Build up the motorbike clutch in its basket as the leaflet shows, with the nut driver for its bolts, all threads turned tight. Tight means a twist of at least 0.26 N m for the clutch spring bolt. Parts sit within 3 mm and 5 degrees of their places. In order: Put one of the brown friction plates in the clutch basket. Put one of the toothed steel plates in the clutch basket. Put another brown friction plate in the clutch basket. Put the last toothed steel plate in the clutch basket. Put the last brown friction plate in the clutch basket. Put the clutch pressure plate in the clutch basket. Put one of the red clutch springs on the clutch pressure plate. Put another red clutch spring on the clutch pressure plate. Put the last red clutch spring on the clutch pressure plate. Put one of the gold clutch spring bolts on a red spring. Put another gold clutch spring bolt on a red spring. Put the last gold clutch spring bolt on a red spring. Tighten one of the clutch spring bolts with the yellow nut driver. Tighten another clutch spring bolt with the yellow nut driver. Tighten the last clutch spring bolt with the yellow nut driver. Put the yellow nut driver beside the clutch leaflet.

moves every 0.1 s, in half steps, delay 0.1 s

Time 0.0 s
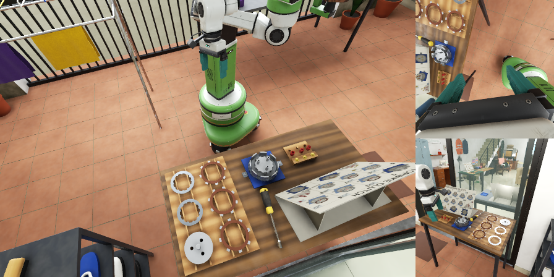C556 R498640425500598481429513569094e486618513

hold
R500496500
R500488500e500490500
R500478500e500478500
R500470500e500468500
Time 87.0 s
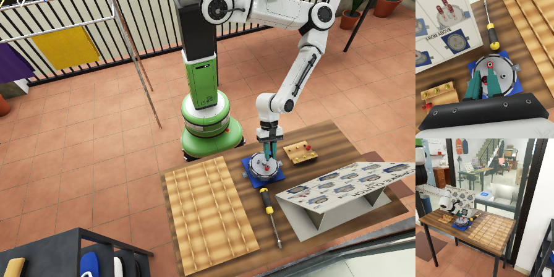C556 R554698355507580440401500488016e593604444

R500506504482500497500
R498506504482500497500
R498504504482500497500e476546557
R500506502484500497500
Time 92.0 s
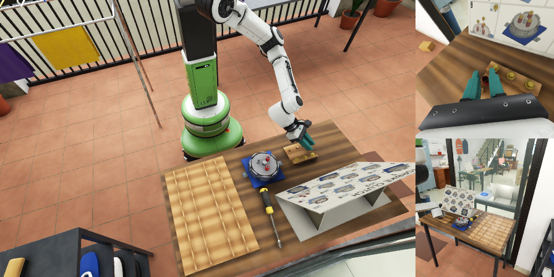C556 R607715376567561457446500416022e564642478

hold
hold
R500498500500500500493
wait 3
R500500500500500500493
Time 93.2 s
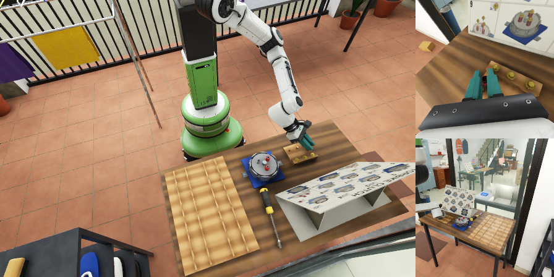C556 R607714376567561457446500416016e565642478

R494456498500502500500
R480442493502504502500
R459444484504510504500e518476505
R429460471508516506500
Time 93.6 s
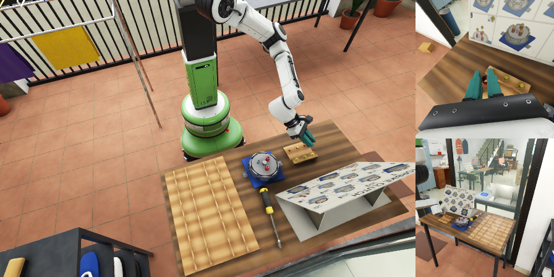C556 R604705375565562456444500417016e567638480

R410476462510522508500
R404480460510524508500e521492471
R404482462510524508500e517498467
R402482462510522508500e518500459
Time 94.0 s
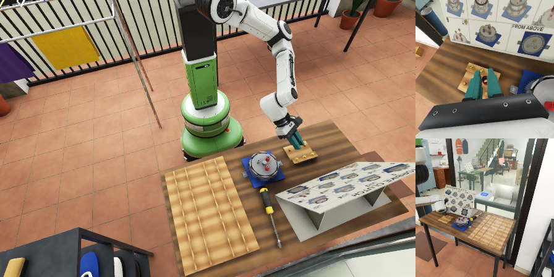C556 R583699367552569450430502429016e572635474

R402482462510522510500e518500453
R402480462510524510500e514502449
R404484462510524508500e510508444
R403492464510522508500e507512438
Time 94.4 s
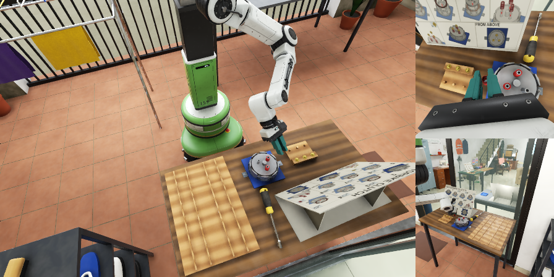C556 R565695360540575448420501440016e575635467

R413502468510520508500e502514442
R429506473508518508500e498514452
R449510480506512506500
R468508489504508502500
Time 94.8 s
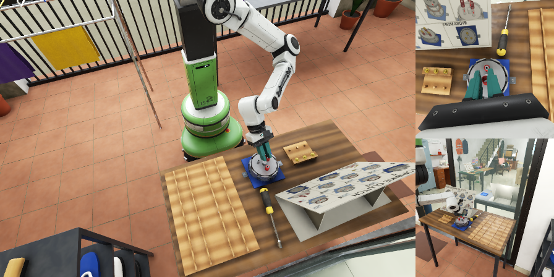C556 R547696353528581448412500452016e575638453

R482504493
R492502498500502502500
hold
hold
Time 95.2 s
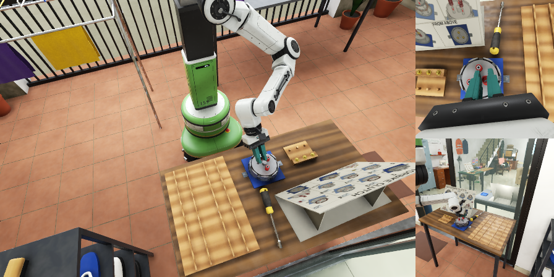C556 R544697352526581448411500454016e575639452

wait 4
R500500500
R500502500
R500506500
R500506500
R500504502
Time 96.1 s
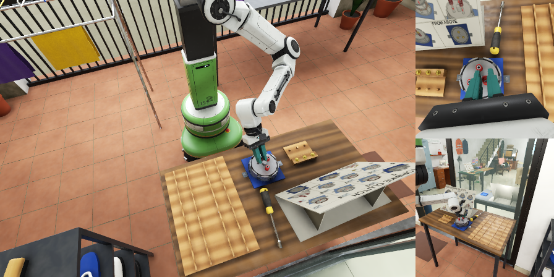C556 R544698352526581448411500454016e575639452

R498502504
R498502504498500498500
R498502502494500496500
R498504502490500496500
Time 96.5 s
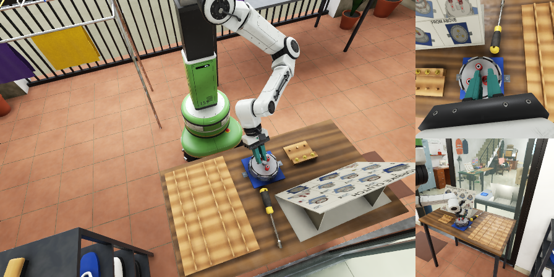C556 R544698353527580447411500454016e575639453

R498504502486500493500
R500506504482500491500
R498506504482500491500
R500506504484500491500e481514527
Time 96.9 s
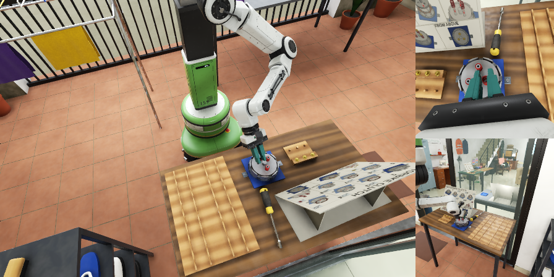C556 R544700353531573439411500454016e572641458

R500506502486500491500
R500508502488500493500
R500508502490500496500
R500510502492500496500
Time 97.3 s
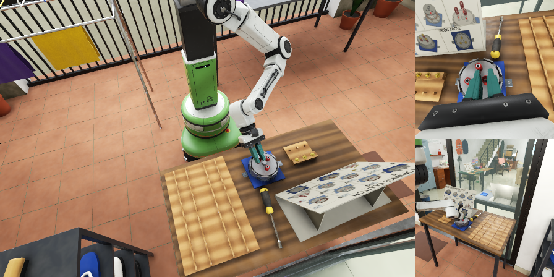C556 R544701354535565432411500455016e569644462

R500510502492500496500
R498508500494500496500
R498506500
R498502500
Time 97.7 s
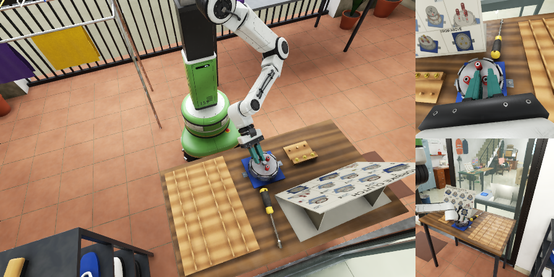C556 R544703354537560429411500454016e568645463

hold
hold
R500500500500500500510
R500500500500500500506
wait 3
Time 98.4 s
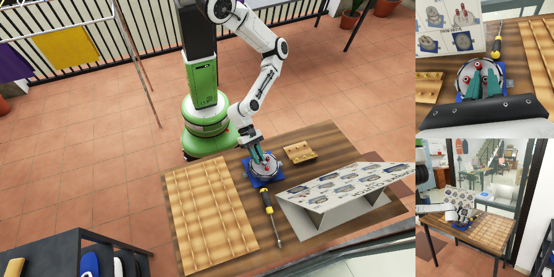C556 R544703354537560429411500454022e568645463

hold
R500490500
R500476500
R514468503500502500500e514482509
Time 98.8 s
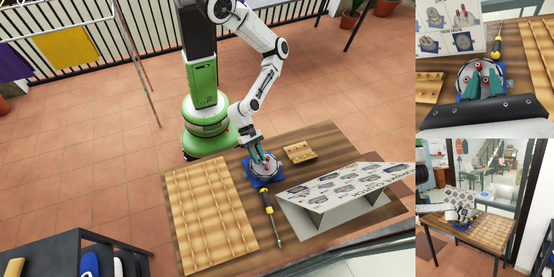C556 R544702354537560429411500454022e568645463

R540470506500506500500e529462517
R566482509500510500500e545438524
R588496512500514500500e553420524
R599506514500516502500e553412520
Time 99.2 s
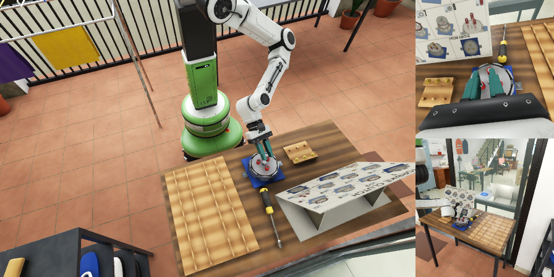C556 R556697355532560427408500461022e576633467

R603508516500516502500e549412514
R601512514500518500500e542418506
R597520514500518500500e532432497
R586528514500516500500e522454491
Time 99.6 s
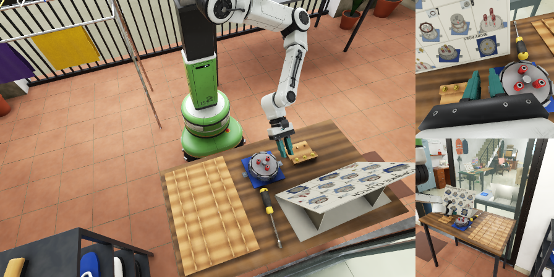C556 R578700358522560423404500472022e585616469

R564534511502512500500e512478489
R544532506502510500500e507494488
R526524503500506500500e502500490
R514514503e500502494
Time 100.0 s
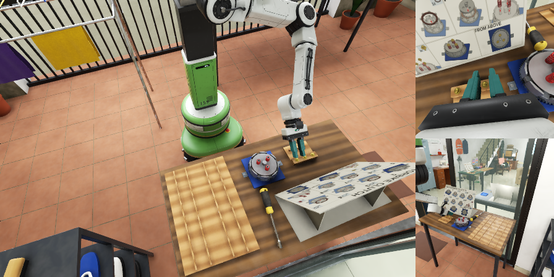C556 R588707360516561422402500479022e587613467

Re500502498
hold
hold
hold
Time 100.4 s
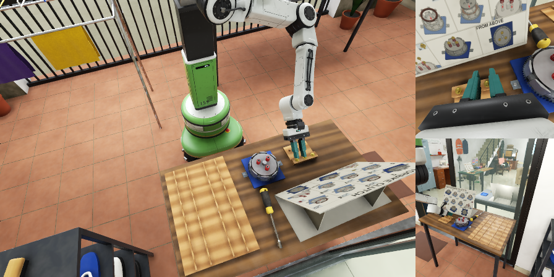C556 R589707360516561422402500479022e587613467

hold
R500518500500502500495
R500534500
R500536500500500500500
R498526500
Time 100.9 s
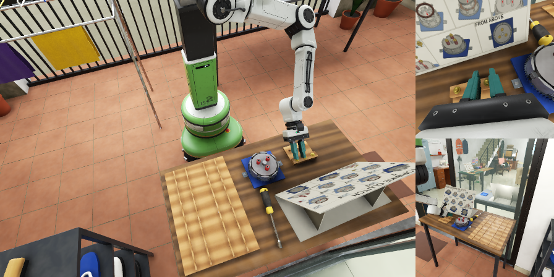C556 R589712360516561422402500480017e586618466

hold
hold
hold
R500500500
hold
hold
R500500500500500500493
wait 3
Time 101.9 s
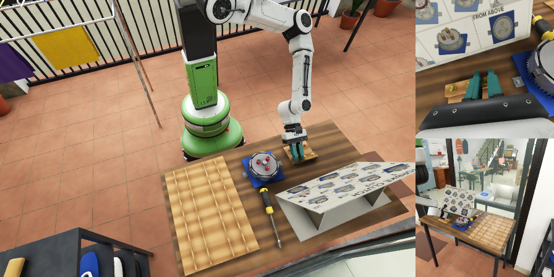C556 R589714360516561422402500480017e585619466

hold
R500500500500500500496
hold
hold
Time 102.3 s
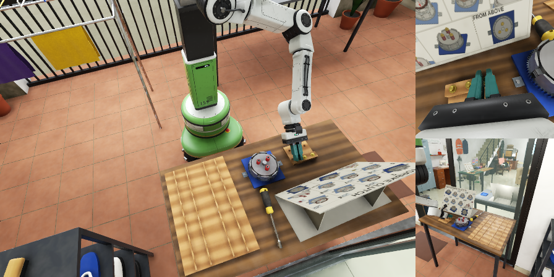C556 R589714360516561422402500480010e585619466

R500492500500500500497
R500474500
R496454498
R484440495
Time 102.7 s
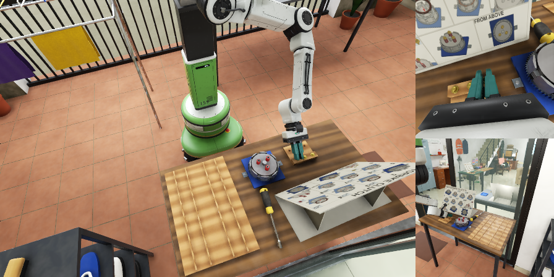C556 R589711360516561422402500480009e586617466

R465440486
R437450475500502500500e508484490
R417460468500504500500e503504482
R411464466e501512478
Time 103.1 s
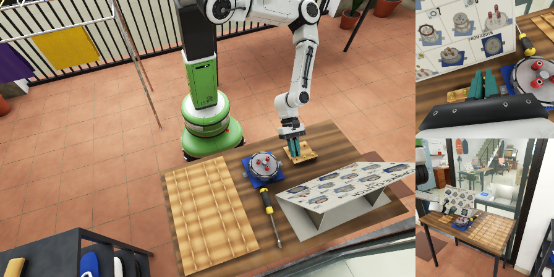C556 R577698356515561422402500481009e589611464

R411470466500502500500e497522472
R411482468500504500500e493532468
R419494471e491538468
R437502475e489538472
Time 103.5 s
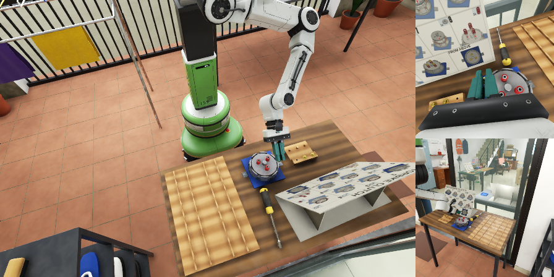C556 R559694349513561422401500483009e588617458

R455504482e489532480
R470506489500502500500e491522488
R482504493e494512492
hold
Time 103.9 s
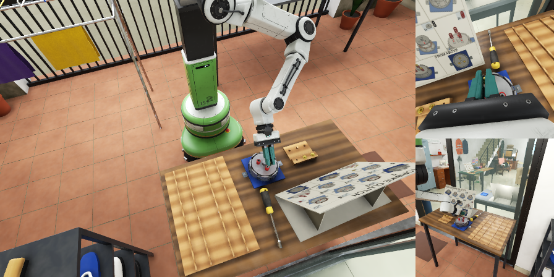C556 R551695346513561422401500484009e586622455

hold
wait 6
R498502500
R498506500
R500508500
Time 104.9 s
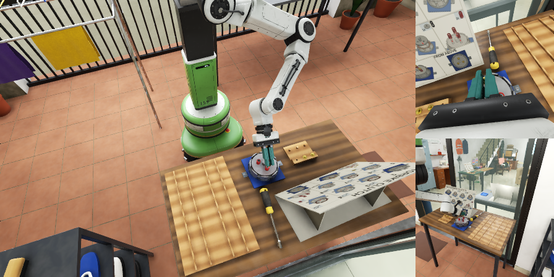C556 R551696346513561422401500484009e586622454

R500508500
R500508502
R498508502
R500508500
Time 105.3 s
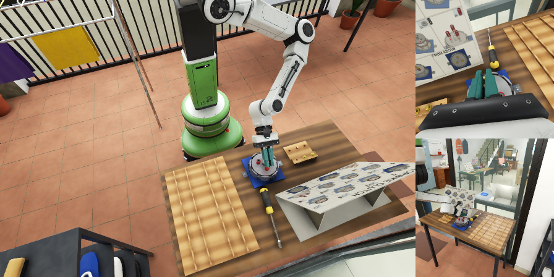C556 R551698346513561422401500484009e585623455

R500508500
R500504500
R500500500500500500504
R498500500
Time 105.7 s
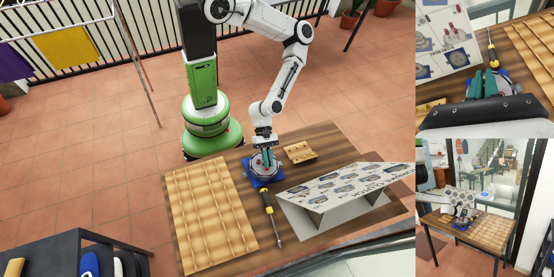C556 R551699346513561422401500484009e585624454

hold
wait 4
R498500500500500500510
R498500500500500500508
hold
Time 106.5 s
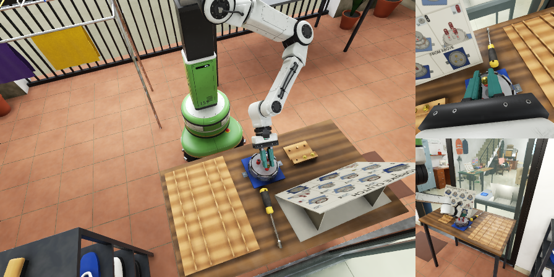C556 R551699346513561421401500484019e584624454

R500498500
R500490500
R500476500
R510470502500494500500
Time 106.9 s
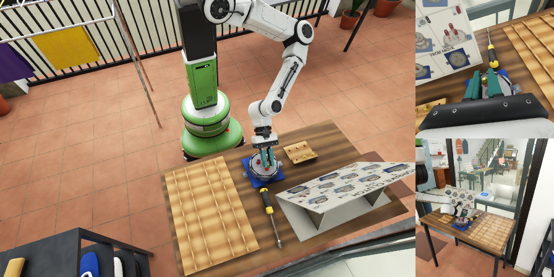C556 R551697346513561422401500484017e585623454

R526476507500484500500
R541490514500474500500
R551500516500468500500
R557506518500464500500e475536531
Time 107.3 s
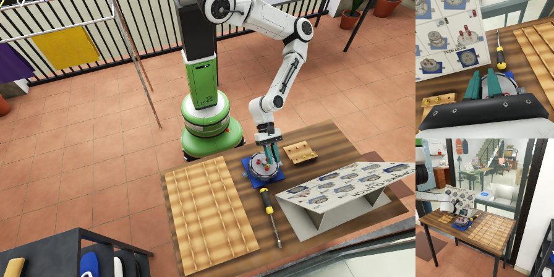C556 R557694348523561424404500471017e585623457

R559508521500464500500e471538529
R559510521500462500500
R559508521500462498500
R559508523500464498500
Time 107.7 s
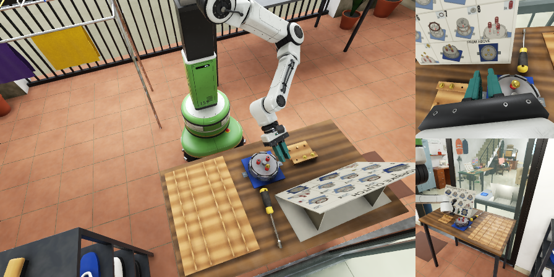C556 R571696353545561434417500444017e578632463

R559508523500464500500
R557510520500462500500e474534505
R557510520500462500500e472536501
R555512522500464500500e474534497
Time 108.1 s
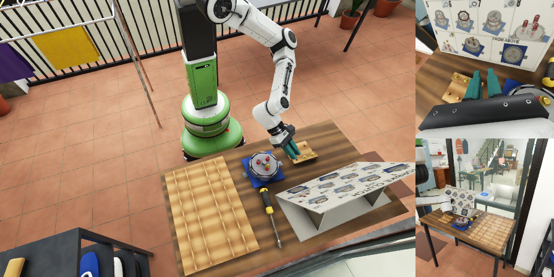C556 R582698357559561447433500426017e574636464

R553514522500464498500
R549520522500462498500
R545526522500464500500
R539526518500468500500
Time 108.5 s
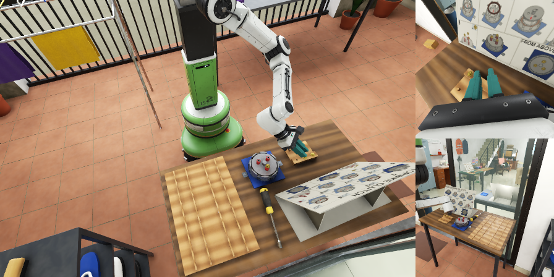C556 R593702361571561464455500411017e569643463

R529524515500474500500
R520520511500480498500
R512514507500486498500
R506506504500492500500
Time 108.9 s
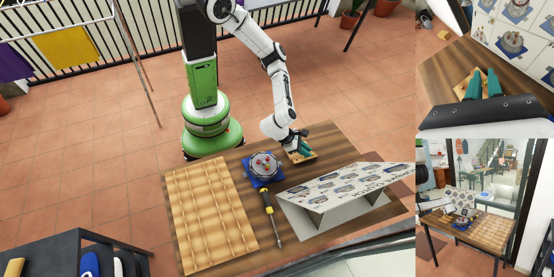C556 R599707364577560478473500404017e565649458

R502502502
hold
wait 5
R502500500
hold
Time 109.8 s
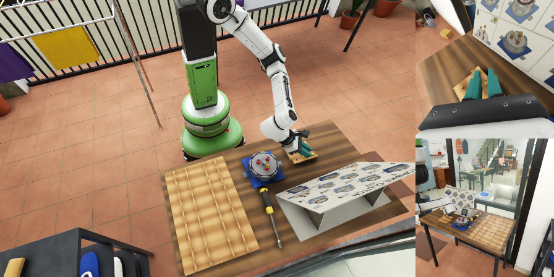C556 R600707364577561479474500403017e564649458

R502498500
hold
hold
hold
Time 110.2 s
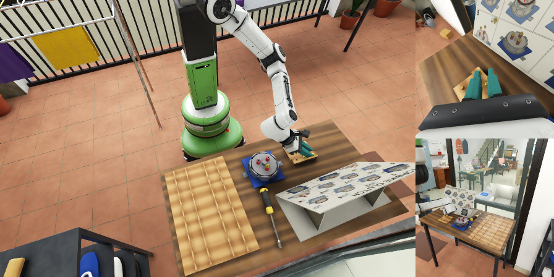C556 R600707364577561479474500404017e565649458

R500518500e488508499
R500534500
R500536500
R500526500
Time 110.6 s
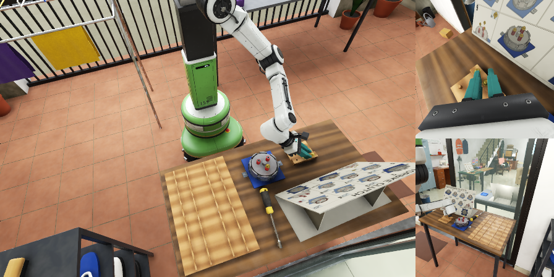C556 R600713364577560479474500403017e562651457

R498514500
hold
hold
hold
R500500500500500500493
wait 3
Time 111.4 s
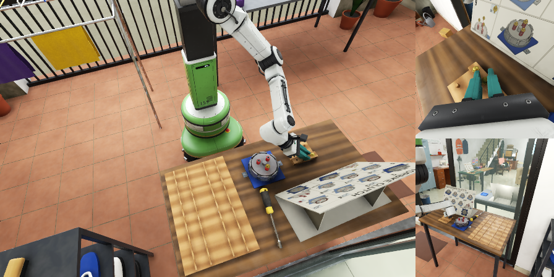C556 R600714364577560479474500404017e562651457

hold
R500500502500500500496
hold
R502500500500500500497
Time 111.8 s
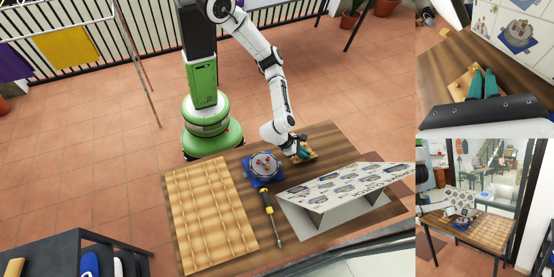C556 R600714365577560479474500404009e562651457

R502490500500500500497
R500474500500500500497
R492454500500502500500
R480440495500508500500
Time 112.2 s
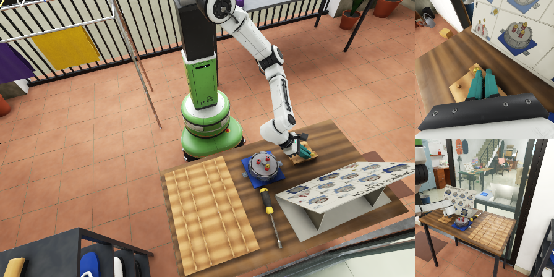C556 R600711365577560479474500404009e564650458

R456438492500516500500e513484521
R424450489500526500500e511486522
R403462484500534500500e511486518
R397468484500536500500e513484513
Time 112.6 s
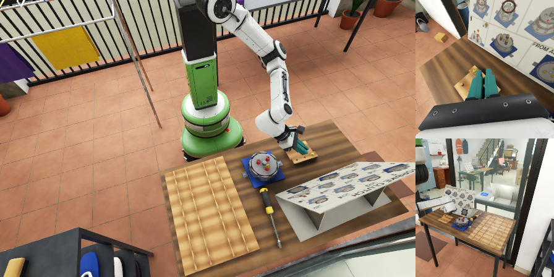C556 R588699363573560468460500409009e567646462

R397472484500536500500e512486507
R397480484500536500500e512488501
R407492486500534500500e508492494
R422502489500528500500e506496492
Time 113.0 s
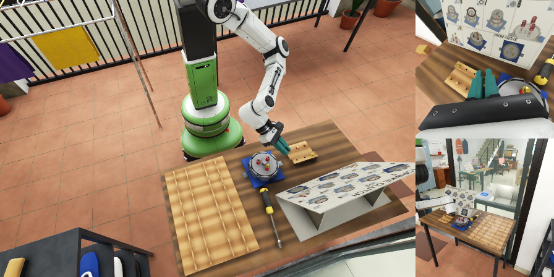C556 R566694359562560450437500422009e569644462

R442506492500520500500e502500492
R462506494500512500500
R480504497500508500500
hold
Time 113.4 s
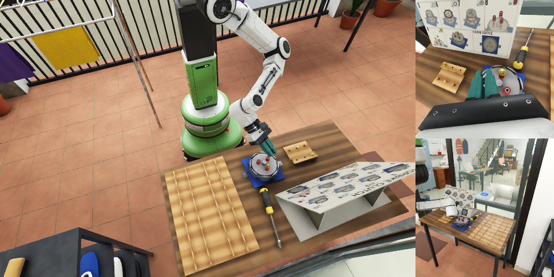C556 R555695358555560442427500431009e569644461

R498502500
hold
hold
R500498500
